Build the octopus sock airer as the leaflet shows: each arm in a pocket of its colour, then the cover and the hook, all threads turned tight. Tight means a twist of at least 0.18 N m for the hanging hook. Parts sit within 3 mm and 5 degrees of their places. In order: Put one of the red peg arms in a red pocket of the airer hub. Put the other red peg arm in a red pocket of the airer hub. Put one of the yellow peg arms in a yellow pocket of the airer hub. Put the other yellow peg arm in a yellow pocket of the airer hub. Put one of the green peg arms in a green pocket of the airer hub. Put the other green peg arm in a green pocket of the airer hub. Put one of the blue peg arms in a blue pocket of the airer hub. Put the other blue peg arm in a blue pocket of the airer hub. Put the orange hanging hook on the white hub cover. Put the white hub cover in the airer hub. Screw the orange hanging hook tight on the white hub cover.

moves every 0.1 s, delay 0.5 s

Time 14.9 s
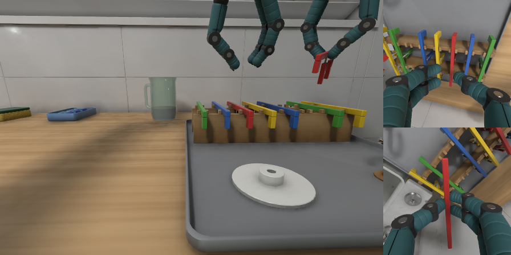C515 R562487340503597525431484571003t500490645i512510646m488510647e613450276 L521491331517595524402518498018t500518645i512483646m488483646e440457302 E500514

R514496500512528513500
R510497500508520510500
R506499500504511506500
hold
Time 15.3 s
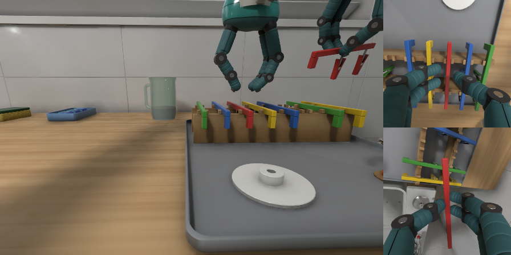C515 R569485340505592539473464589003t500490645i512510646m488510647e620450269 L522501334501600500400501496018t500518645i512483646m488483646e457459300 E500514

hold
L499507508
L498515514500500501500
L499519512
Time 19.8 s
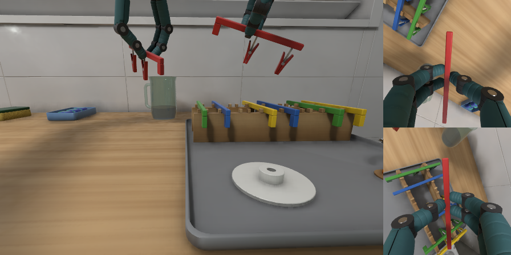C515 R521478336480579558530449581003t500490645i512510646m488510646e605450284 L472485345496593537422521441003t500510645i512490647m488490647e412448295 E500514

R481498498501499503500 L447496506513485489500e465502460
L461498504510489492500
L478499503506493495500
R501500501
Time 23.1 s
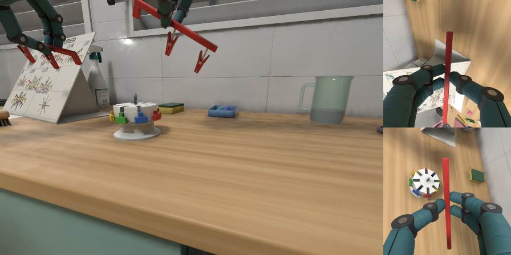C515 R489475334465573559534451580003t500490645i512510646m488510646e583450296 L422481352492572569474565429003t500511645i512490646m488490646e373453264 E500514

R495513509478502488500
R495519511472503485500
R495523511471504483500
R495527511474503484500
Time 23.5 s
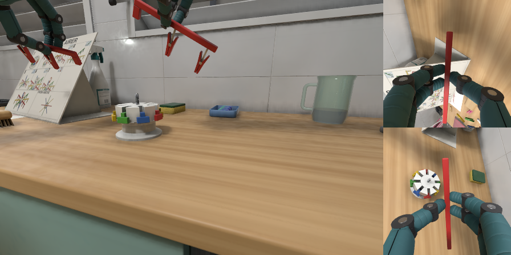C515 R489475334465574558534452581003t500490645i512510646m488510646e581451297 L422481352492572569473565428003t500511645i512490646m488490646e372453263 E500514

R496529509478503487500
R498527506487502492500
R500521503494501496500
R501511501
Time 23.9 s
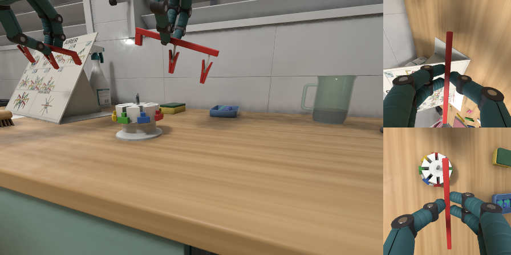C515 R488482337483594529530477592003t500490645i512510646m488510646e569449299 L422481352492572568474565428003t500511645i512490646m488490646e372453263 E500514

R500503501
R500500501501501500500
hold
hold
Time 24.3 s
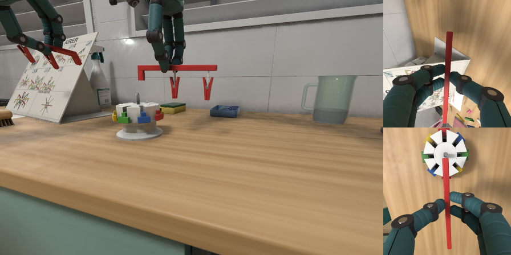C515 R487494340500600503531497595003t500490645i512510646m488510646e550452301 L422481352492572568474565428003t500511645i512490646m488490646e372453263 E500514

hold
hold
R499500500
hold
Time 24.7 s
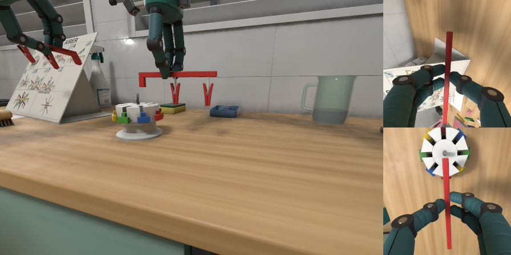C515 R487496340501600502532498595003t500490645i512510646m488510646e548453301 L422481352492572569474565428003t500511645i512490646m488490646e372453263 E500514

R499499500
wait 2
R506508498500499500500
R512517496
R512520497499499500500
R508519498
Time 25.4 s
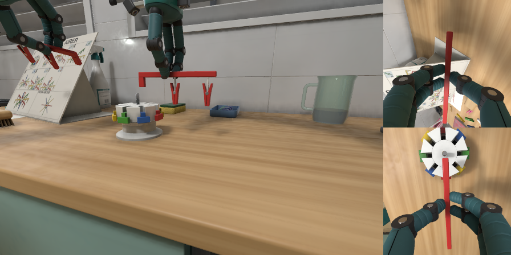C515 R486496340501600502532498595003t500490645i512510646m488510646e548453301 L422481352492572568474565428003t500511645i512490646m488490646e372453263 E500514

R503517499e507506501
R500515500
R499513500
R499513500
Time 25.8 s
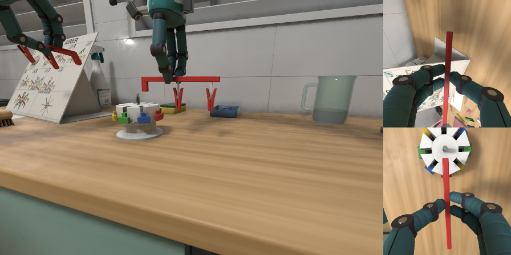C515 R489499339501600502531497595003t500490645i512510646m488510646e552456302 L422481352492572568474565428003t500511645i512490646m488490646e372453263 E500514

R499514500
R500514500
R500508500
hold
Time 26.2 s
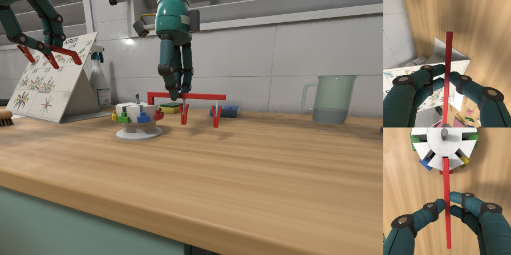C515 R491507339501600501530498595003t500490645i512510646m488510646e555459302 L422481352492572568474565428003t500511645i512490646m488490646e372453263 E500514

R500501500
hold
Rt500507497i500493498m500494498
Rt500503499i500498499m500498499
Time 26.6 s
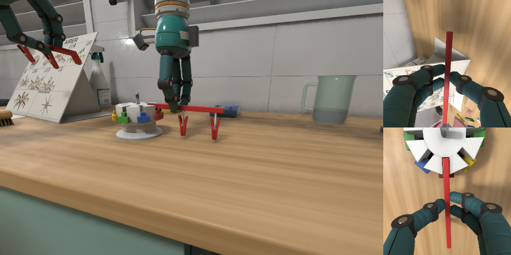C515 R490512338501600501530498595003t500490645i512510646m488510646e555462303 L422481352492572568474565428003t500511645i512490646m488490646e372453263 E500514

Rt500499500i500501500m500501500
Rt500498500i500502500m500502500
Rt500497500i500503500m500503500
Rt500496500i500504500m500504500
Rt500494500i500505500m500504500
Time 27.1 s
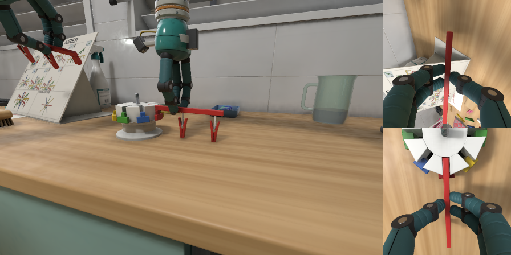C515 R490513339501600502530498595004t500490645i512511647m488510646e555462303 L422481352492572568474565428003t500511645i512490646m488490646e372453263 E500514

Ri500503500m500503500
Rm500502500
Rt500499500
Rm500501500
hold
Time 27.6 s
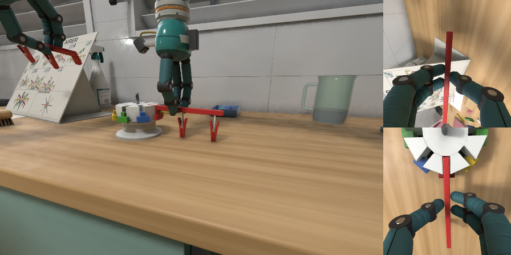C515 R490513338501600501530498595010t500486645i512514647m488513646e555462303 L422481352492572568474565428003t500511645i512490646m488490646e372453263 E500514

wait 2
R500498500
R500489500
R501478500501499500500
R508469499502491500500
R517467497503480500500
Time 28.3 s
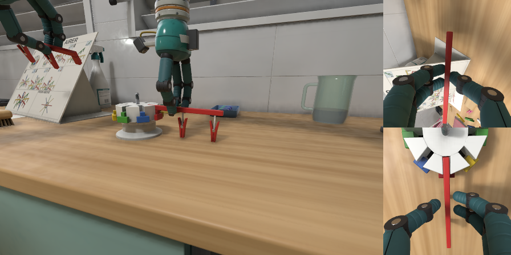C515 R490513339501600501530498595018t500482646i512517647m488517647e555462303 L422481352492572569474565428003t500511645i512490646m488490646e372453263 E500514

R527473496505470499500
R533483496507463498500e539490495 L502500500499500500500
R535489496507460497500 L511502500492501500500
R535490496508458495500 L524504501483501499500
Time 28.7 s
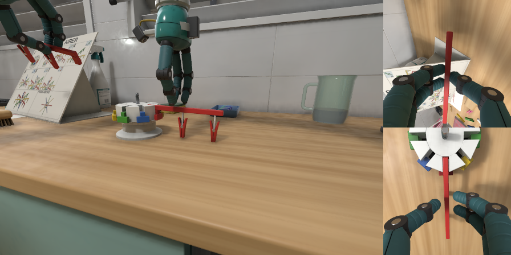C515 R491507339501600503528497596018t500482646i512517647m488517647e555460302 L422481352492572568474565428003t500511645i512490646m488490646e372453263 E500514

R535490496508459494500 L540508503472502498500
R535489496508460493500 L552511503464504498500
R536489496508460492500 L556517502462505497500
R536489496508460491500e537494482 L550522501466504497500
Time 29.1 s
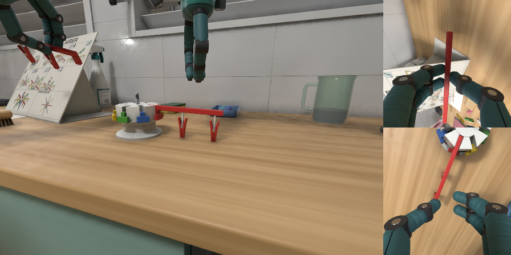C515 R503496337499599511482489598018t500482646i512517647m488517647e567455301 L423481352492574567474563427003t500511645i512490646m488490646e372453264 E500514

R535490496508460489500 L531525500479502498500
R534489496509460488500 L513522500491501499500
R532490495509462488500 L502515500
R530490496508466488500 L500505500
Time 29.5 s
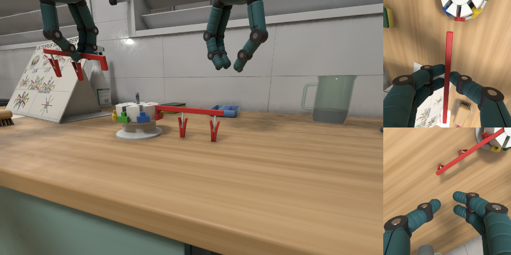C515 R518492336498597523428482567018t500482646i512517647m488517647e584453296 L441485352498596529471527408003t500511645i512490646m488490646e388453282 E500514

R524493497506474490500
R516495498504482492500
R507498499502491496500
R502499500
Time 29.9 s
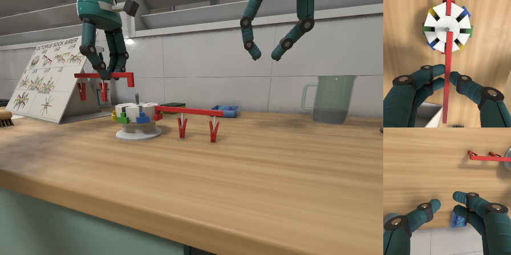C515 R533487334496594534401491513018t500482646i512517647m488517647e600452288 L453495351501600502468502405003t500511645i512490646m488490646e406457294 E500514

hold
hold
hold
hold
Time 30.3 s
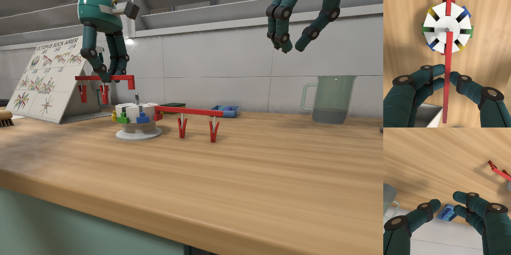C515 R542484333495591540402504478018t500482646i512517647m488517647e610452280 L453496351501600502468502405003t500511645i512490646m488490646e406458295 E500514

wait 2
L492505505
L486512508
L487516508
L492517505
L497515502
L500514500e498503500
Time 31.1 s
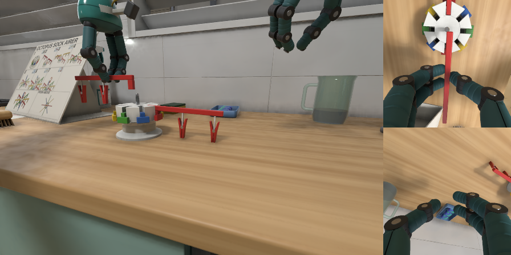C515 R542484333495591540403504478018t500482646i512517647m488517647e611452280 L453496351501600502468502405003t500511645i512490646m488490646e406458294 E500514

L501513500
L501514499
L501514499
L500512500
